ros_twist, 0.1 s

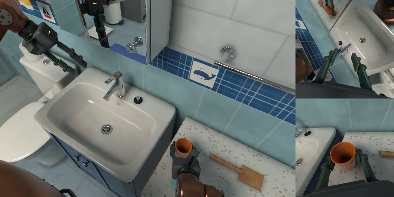R 608 -211 52, 74 35 -57, 43 -90 -1, 62. L 560 264 333, 32 -43 -85, -46 71 -53, 55. Camera 228 -275 857, 52 33 -79, 53 -85 -1

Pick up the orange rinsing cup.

right_twist: {linear: {x: -0.005, y: 0.010, z: 0.084}, angular: {x: 0.00, y: 0.00, z: 0.00}}
right_gripper: {position: 0.054}
left_twist: {linear: {x: 0.000, y: 0.000, z: 0.000}, angular: {x: 0.00, y: 0.00, z: 0.00}}
left_gripper: {position: 0.055}
